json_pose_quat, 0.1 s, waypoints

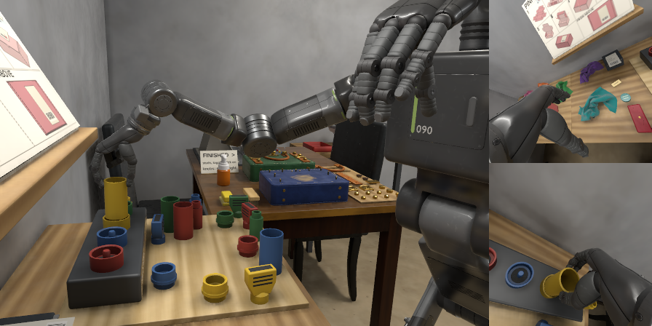R 609 -467 188, 0 0 -100, 87 -50 0, 43, tips 15 17 124, 24 75 125, 5 75 125, -10 43 56, -22 41 51. L 467 160 406, 0 0 -100, -100 0 0, 96, tips 15 12 123, 21 -106 124, 4 -106 125, -13 -107 122, -28 -104 102. Base. Camera 821 406 434, -54 -81 -22, -84 55 2
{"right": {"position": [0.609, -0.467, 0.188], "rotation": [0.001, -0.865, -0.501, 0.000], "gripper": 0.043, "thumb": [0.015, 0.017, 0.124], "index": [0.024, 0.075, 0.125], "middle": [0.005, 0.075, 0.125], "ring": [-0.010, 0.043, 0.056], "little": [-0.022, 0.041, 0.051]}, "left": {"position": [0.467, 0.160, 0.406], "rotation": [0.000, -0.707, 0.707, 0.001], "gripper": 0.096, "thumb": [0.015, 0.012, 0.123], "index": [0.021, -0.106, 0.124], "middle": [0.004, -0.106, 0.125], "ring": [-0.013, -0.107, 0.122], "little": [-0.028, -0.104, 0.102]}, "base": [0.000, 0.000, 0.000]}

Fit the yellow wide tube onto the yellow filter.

{"right": {"position": [0.609, -0.468, 0.180], "rotation": [-0.003, -0.868, -0.496, 0.000], "gripper": 0.030, "thumb": [0.018, 0.052, 0.114], "index": [0.022, 0.056, 0.121], "middle": [0.005, 0.058, 0.119], "ring": [-0.010, 0.044, 0.056], "little": [-0.021, 0.041, 0.051]}, "left": {"position": [0.468, 0.160, 0.406]}}
